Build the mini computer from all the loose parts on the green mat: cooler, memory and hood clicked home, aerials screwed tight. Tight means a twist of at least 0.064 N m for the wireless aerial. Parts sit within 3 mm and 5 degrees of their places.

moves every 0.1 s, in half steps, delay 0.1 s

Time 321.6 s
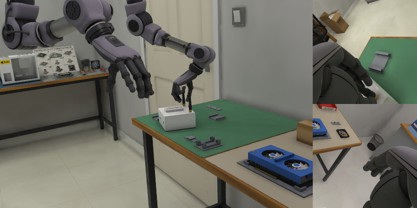C515 R476548446500600500585500447096t515488623i526605624m505606625r484606622l460602603e392513508 L520599608500600500599500489018t515470625i522437625m505437625r489459563l473463557e477513619

L498500501500400500500
L498500501498386501500
L497498499498384501500r500500501
L496498497498382501500
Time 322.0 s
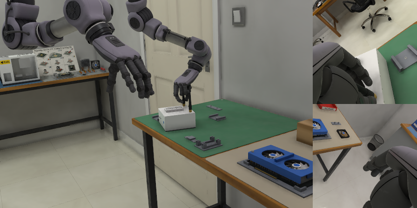C515 R476549446500600500585500447096t515488623i526605624m505606625r484606622l460602603e392513508 L520599609500600501587499549017t515469625i522437625m505438625r489460565l473462559e478509635

L499500498497384499500
L500500500499382498500
L499500498499384498500
L498500497499388498500
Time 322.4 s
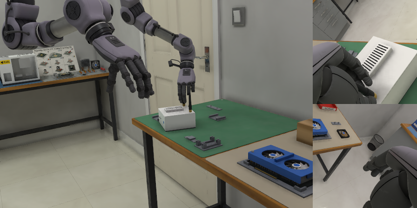C515 R476549446500600500585500447096t515488623i526605624m505606625r484606622l460602603e392513508 L520599608499600501508499600017t515469625i522437625m505438625r489460566l473462559e468501652

L499500498499396498500
L499498498498404497500
L501498497498420497500
L501500497501432497500
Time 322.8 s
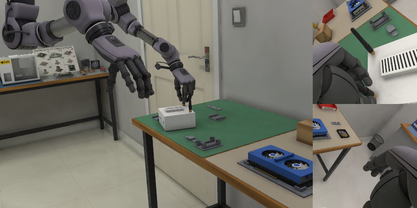C515 R476549446500600500585500447096t515488623i526605624m505606625r484606622l460602603e392513508 L520599608499600500439499579017t515469625i522437625m505438625r489460566l473462559e451498652

L502500499502434499500
L499500498501438497500
L501500497501444497500
L500500496501446497500
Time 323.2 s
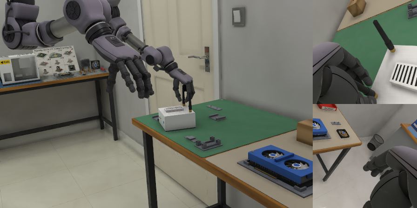C515 R476549446500600500585500447096t515488623i526605624m505606625r484606622l460602603e392513508 L520599608499600499410499543017t515469625i522437625m505438625r489460566l473462559e440501642

L501500497501448497500
L501502497500436500500
L502500499500414500500
L503498498499398498500
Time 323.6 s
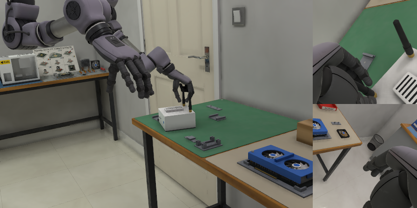C515 R476549446500600500585500447096t515488623i526605624m505606625r484606622l460602603e392513508 L520599608499600500400499499017t515469625i522437625m505438625r489460566l473462559e437502635

L504500500501390497500
L504500503502382499500
L503498501501382502500
L500500500501382502500t500496500i500502500m500503500
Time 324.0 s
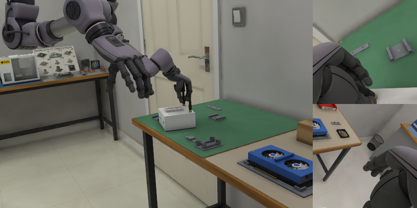C515 R476548446500600500585500447096t515488623i526605624m505606625r484606622l460602603e392513508 L521599608501600499433500426017t515469625i522437625m505438625r489460566l473462559e438508620

L500500500501384502500t500494500i500504500m500505500
L498500501501382502500i500504500m500505500
L499500503499382503500i500505500m500505500
L501500502499390503500t500500499i500505500m500505500
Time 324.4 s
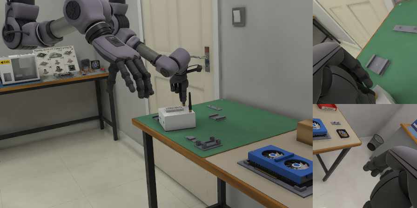C515 R476548446500600500585500447096t515488623i526605624m505606625r484606622l460602603e392513508 L521599608502600500501500400010t515466625i522441625m505442625r489460566l473462559e453513608

L501500502500414504500i500505500m500505500
L499500503500452504500t501493498i500501499m500502498
L500500500499502503500t502486496i500502498m500504497r500500497l500500498
L501500497498550501500t503480494i500504498m500506496
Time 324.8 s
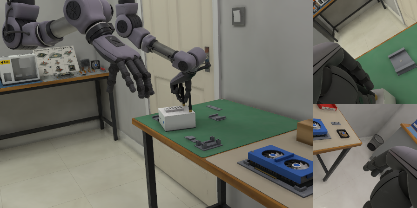C515 R476549446500600500585500447096t515488623i526605624m505606625r484606622l460602603e392513508 L521599609501600501558500419007t514466624i521445625m505444626r489460566l473462559e466514608

L499500498498586501500m500508496r500500497l500500497
L500500500500610500500t501484495i500506498r500500497
L498500501500616500500t500485495r500500497l500500498
L500500500500618500500m500509496r500500497l500500498
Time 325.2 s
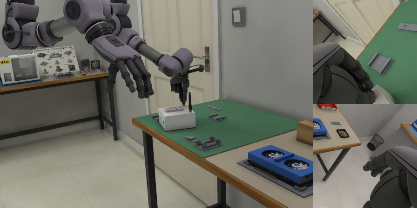C515 R476548446500600500585500447096t515488623i526605624m505606625r484606622l460602603e392513508 L521599608500600500497500400004t516463624i521444625m505444625r489460562l473462556e455513608

L500500500500620500500r500500497l500500498
L500500500499618498500
L498500501499618498500r500499497l500499498
L498500501499618498500
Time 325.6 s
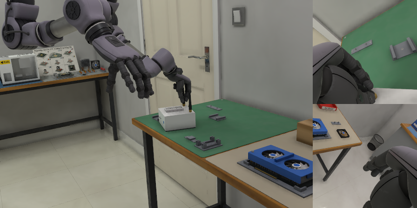C515 R476549446500600500585500447096t515488623i526605624m505606625r484606622l460602603e392513508 L521599608499600500423500437004t515463624i521444625m505444626r489460559l473462554e440508618

L498500501497614499500
L498500501497606499500t500485495r500499499l500499498
L500500500499582498500
L500500500499560498500
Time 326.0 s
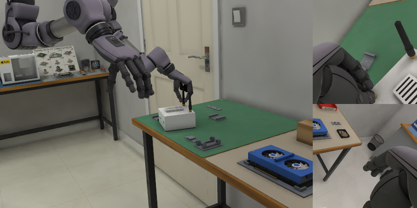C515 R476549446500600500585500447096t515488623i526605624m505606625r484606622l460602603e392513508 L520599608499600500400499504004t515463624i521444625m505444626r488458557l473461552e437503634

L500500500498550501500
L501500502498550501500
L500500500500552500500
L500500500500558500500
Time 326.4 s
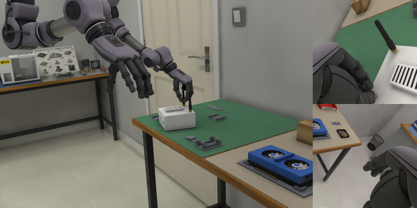C515 R476549446500600500585500447096t515488623i526605624m505606625r484606622l460602603e392513508 L520599608500600500412500547004t515463624i521444625m505444626r488458556l472461551e439501640

L500500500500564500500t499485494m500509495r500499499l500499500
L500500500500568500500
L500500500501578502500
L500500500499590503500
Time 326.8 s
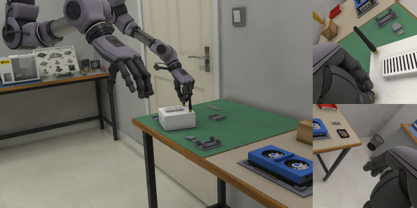C515 R476549446500600500585500447096t515488623i526605624m505606625r484606622l460602603e392513508 L520599608500600501444500583004t515463624i521444625m505444625r488457555l472460551e448499650

L500500500498602501500
L500500500498610501500
L500500500499616503500
L500500500501616502500
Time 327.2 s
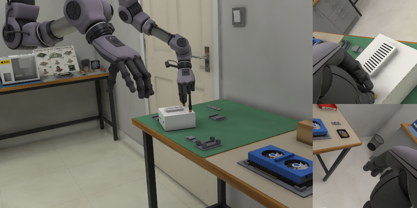C515 R476549446500600500585500447096t515488623i526605624m505606625r484606622l460602603e392513508 L520599608501600500517500599004t514463624i521445624m505444625r488457555l472460551e466500653

L500500500501618502500
L501500502501620502500
L501500502502618503500
L501500502504616503500
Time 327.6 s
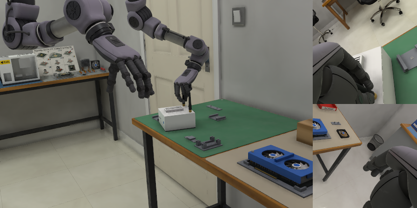C515 R476549446500600500585500447096t515488623i526605624m505606625r484606622l460602603e392513508 L520599609501600499581500559004t514463624i521445624m505444625r488457555l472460551e477507639

L501500502503604501500t500492498i500502499m500505498
L500498500504580500500t500501500i500501500m500501500
L498498501504552500500i500499500m500499500
L498500501504524500500
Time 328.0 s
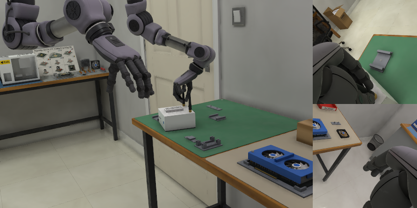C515 R476548446500600500585500447096t515488623i526605624m505606625r484606622l460602603e392513508 L520599608500600499599499485006t515465624i521444625m505444626r488457555l472460551e478513621

L501500502t500500499i500498500m500498500
L500500500503502501500
Lt499503500i500496500m500496500
Lt499503500i500497500
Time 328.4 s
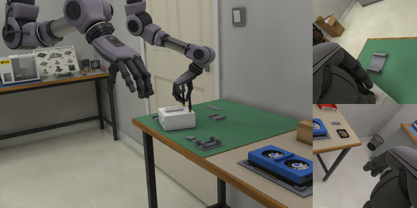C515 R476549446500600500585500447096t515488623i526605624m505606625r484606622l460602603e392513508 L520599609500600500598500479010t515466624i521442625m505442626r488457555l472460551e477513618

L499500503500486500500i500498500
L498500501500464500500t500501500i500499500m500498500r500502503l500501503
L498500501500436500500t501500500i500498500r500501505l501502505
L498500501500408500500r500501505l501502506
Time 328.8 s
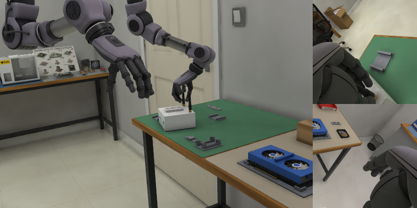C515 R476549446500600500585500447096t515488623i526605624m505606625r484606622l460602603e392513508 L520599609500600500600500497015t514469624i522440625m505438625r488458557l472460553e478513621

L498500501500390500500i500498501r500501506
L498498501497386499500r500501505l500501503
L498498497497384499500r500501505l500500502
L497498499497382499500l500500502
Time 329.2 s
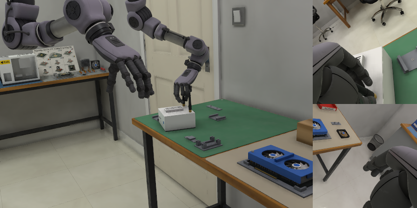C515 R476548446500600500585500447096t515488623i526605624m505606625r484606622l460602603e392513508 L520599608500600501572499569017t515469624i522437626m505438625r489459564l473463558e477507638

L499500498497382499500
L499500498499384498500
L499500498499386498500
L499500498499388498500
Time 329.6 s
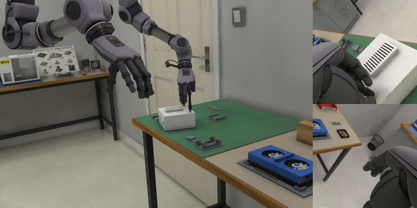C515 R476549446500600500585500447096t515488623i526605624m505606625r484606622l460602603e392513508 L520599608499600501495499600017t515469624i522437626m505438625r489460566l473462560e465500653

L499500498499398498500
L501500497498418497500
L502500499500430496500
L502500499501434497500
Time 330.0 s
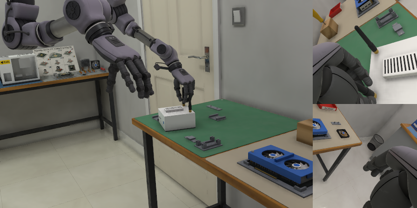C515 R476548446500600500585500447096t515488623i526605624m505606625r484606622l460602603e392513508 L520599608499600500432499573017t515469624i522437626m505438625r489460566l473462560e449499650

L499500498502440499500
L501500497502444499500
L501500497501448497500
L500500496501448497500
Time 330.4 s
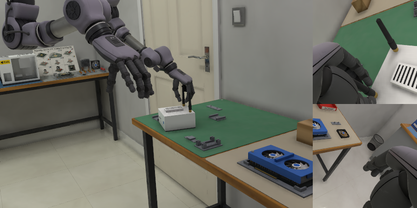C515 R476548446500600500585500447096t515488623i526605624m505606625r484606622l460602603e392513508 L520599608498600500409499542017t515469624i522437626m505438625r489460566l473462560e439501640

L500500496502440499500
L503500498500422500500
L504498500499406498500
L503500501501394497500
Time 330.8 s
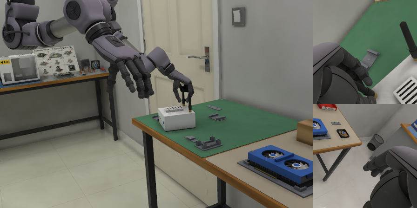C515 R476549446500600500585500447096t515488623i526605624m505606625r484606622l460602603e392513508 L520599608499600500400499496017t515469624i522437626m505438625r489460566l473462560e436503633

L503500501502388499500
L504498500500384500500
L501500502501384502500i500503500m500502500
L500500500501384502500t500496501i499506500m500505500
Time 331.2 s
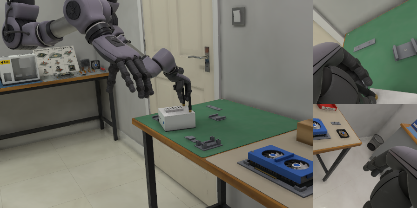C515 R476548446500600500585500447096t515488623i526605624m505606625r484606622l460602603e392513508 L521599608501600499442500418017t515469624i522437626m505438625r489460566l473462560e440509617

L500500500501384502500m500505500
L499500503501384502500t500495500i499506500m500506500
L499500503499386503500t500498500i499506500m500506500
L501500502500408504500t501498499i499506499m500506499
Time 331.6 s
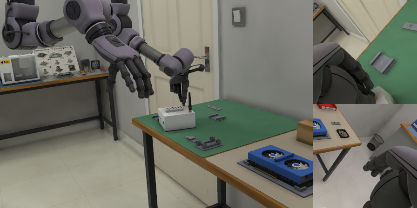C515 R476548446500600500585500447096t515488623i526605624m505606625r484606622l460602603e392513508 L521599608502600500514499401009t514467625i521443626m505443626r489460566l473462560e455513608

L501500502500440504500t501494499i500503499m500502499
L499500498499488503500t502487496i500503498m500504497r500500498l500500498
L499500498498536501500t502481494i500505497m500506496r500500497
L499502498498578501500t502481494i499507497m500508496l500500497
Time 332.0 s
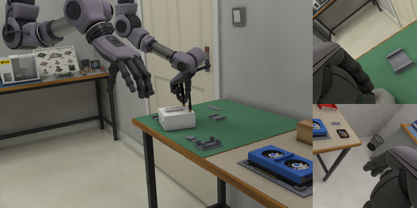C515 R476548446500600500585500447096t515488623i526605624m505606625r484606622l460602603e392513508 L521599608501600500551500414005t514465625i521446626m505444626r489460565l473462559e465514608

L500500500500606500500t502483494i499508497m500508496r500500497
L499500498500618500500t501484494r500500497l500500498
L500500500500620500500l500500498
L500500500500618500500r500500497l500500498
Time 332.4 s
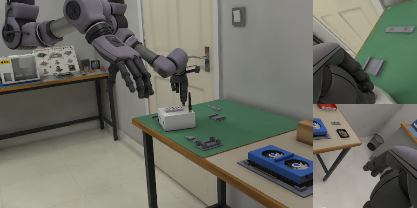C515 R476548446500600500585500447096t515488623i526605624m505606625r484606622l460602603e392513508 L521599608500600500478500402004t515464624i521446625m505445625r489459561l473462556e451513609

L497500499499618498500
L498500501499618498500r500499497l500499498
L498500501499618498500
L498498501499606498500
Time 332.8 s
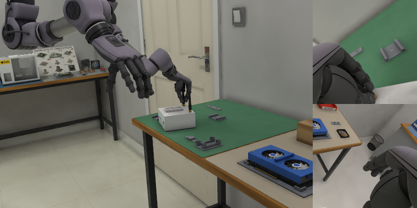C515 R476549446500600500585500447096t515488623i526605624m505606625r484606622l460602603e392513508 L521599607500600500412500453004t515464624i521446625m505445625r488459558l473462554e438507622

L497498502498598501500r500499498l500499498
L498500501498586501500
L499498503499568498500
L499498503499554498500
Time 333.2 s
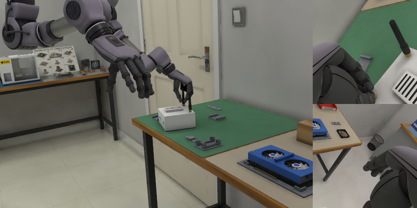C515 R476549446500600500585500447096t515488623i526605624m505606625r484606622l460602603e392513508 L520599607499600500402499519004t515464624i521446625m505445625r488458556l472461551e437502636

L500500504500552500500
L500500504500552500500
L499500503500556500500
L499500503500562500500t499484495m500508496r500499500l500499499
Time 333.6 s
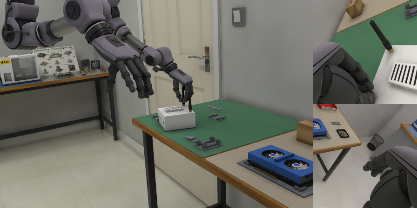C515 R476548446500600500585500447096t515488623i526605624m505606625r484606622l460602603e392513508 L520599608500600500416500554004t515464624i521446625m505445625r488458556l472461551e440501641

L499498503499566503500
L501498502499572503500
L502500503498588501500
L502500503498602501500
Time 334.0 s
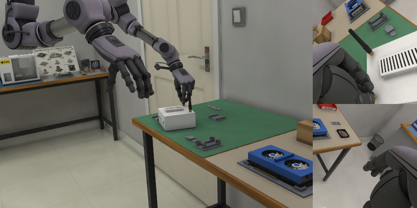C515 R476549446500600500585500447096t515488623i526605624m505606625r484606622l460602603e392513508 L520599608500600501454499589004t514464624i521446625m505444625r488457556l472460550e451499652

L502500503498610501500
L501500502498618501500
L501498502499618503500
L503498501501614502500
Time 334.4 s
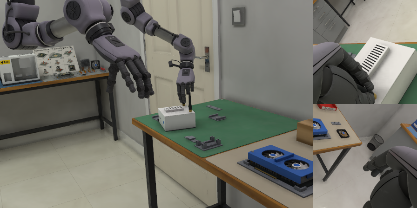C515 R476549446500600500585500447096t515488623i526605624m505606625r484606622l460602603e392513508 L520599609501600500533499594004t514464624i521446625m505444625r488457556l472460550e468501652

L503498501499596503500
L502498499499570503500
L500498500501538502500
hold
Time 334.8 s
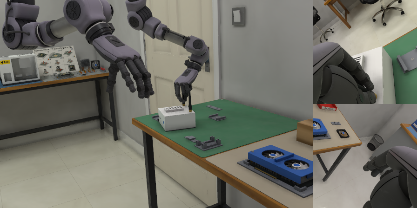C515 R476548446500600500585500447096t515488623i526605624m505606625r484606622l460602603e392513508 L520599609500600500582500558003t516464625i521446625m505445625r488457556l472460550e477507639

L500500500
Lt496485494
hold
L500500500500504500500t497482493i499509497m500510495l500500501
L500500500500524500500t498472488i499514494m500515492
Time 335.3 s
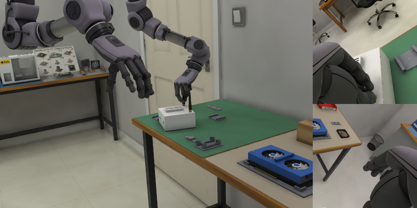C515 R476548446500600500585500447096t515488623i526605624m505606625r484606622l460602603e392513508 L520599609500600500583500556003t516464624i521446625m505445625r488457556l472460550e478508637

L500498500500544500500t499471486m500516491
L502498499500554500500i499514493
L502500499500554500500
L502498499500534500500
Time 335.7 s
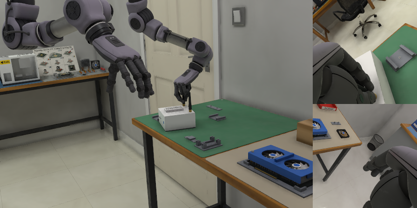C515 R476549446500600500585500447096t515488623i526605624m505606625r484606622l460602603e392513508 L520599609500600500595500532002t517463624i521446625m505445625r488457556l472460551e479510631

Lt497472487i499516493
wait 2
Lt495472487m500515491l500500499
hold
L499498503502502499500
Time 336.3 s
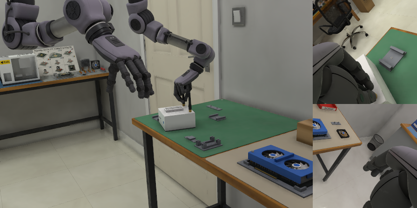C515 R476548446500600500585500447096t515488623i526605624m505606625r484606622l460602603e392513508 L520599609500600500598500518002t517462624i521445625m505445625r488457556l472460551e479511627

hold
Lt494473487
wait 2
L501498502500522500500
L503498501500544500500t493473487
